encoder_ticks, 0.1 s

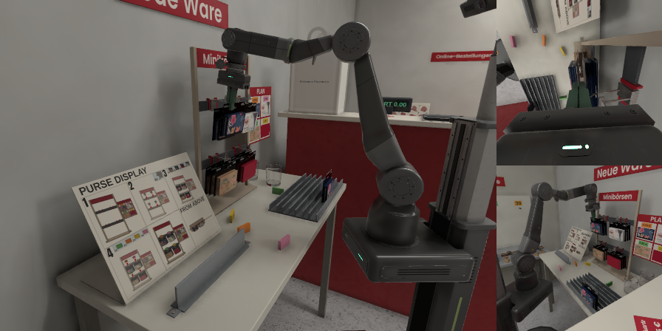R joints 19 31 48 -2 92 -80, 581 -260 430, 15 -8 -98, 85 -49 17, 1. Torso joints 523. Base. Camera 534 813 524, -2 -96 -29, -100 2 1
2269,2396,2593,2030,3091,1141,1,523,0,0,2048

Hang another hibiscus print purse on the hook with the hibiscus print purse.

2270,2399,2588,2030,3092,1141,0,523,0,0,2048
